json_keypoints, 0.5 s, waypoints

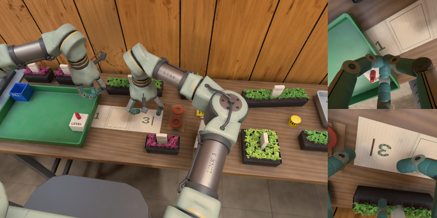R 530 -54 84, 0 5 -100, 25 97 5, 93, tips 0 -52 147, 27 15 134, -69 40 147. L 544 138 125, 0 0 -100, 4 -100 0, 0, tips 0 8 143, 2 -2 144, -7 0 143. Base. Camera 68 -235 759, 56 14 -82, 16 -99 -5
{"right": {"points": [530.6, -60.2, 203.8, 516.5, -108.9, 81.4, 544.2, 0.0, 86.6], "thumb": [0.0, -52.0, 146.8], "index": [26.7, 15.3, 133.6], "middle": [-69.4, 39.9, 147.0]}, "left": {"points": [544.2, 138.0, 245.0, 544.8, 127.9, 125.0, 543.9, 147.9, 125.0], "thumb": [0.0, 8.3, 142.9], "index": [2.3, -1.6, 144.0], "middle": [-7.2, 0.4, 143.3]}, "base": [0.0, 0.0, 0.000]}

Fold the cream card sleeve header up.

{"right": {"points": [547.9, -93.5, 191.8, 545.3, -134.3, 68.1, 550.7, -33.4, 76.2], "thumb": [0.0, -36.0, 136.8], "index": [24.6, 14.8, 132.4], "middle": [-69.3, 39.9, 147.1]}, "left": {"points": [543.7, 137.5, 245.6, 544.2, 126.8, 125.6, 543.4, 147.8, 125.6], "thumb": [0.0, 13.8, 145.0], "index": [4.6, -1.6, 144.1], "middle": [-9.7, -2.8, 144.4]}}
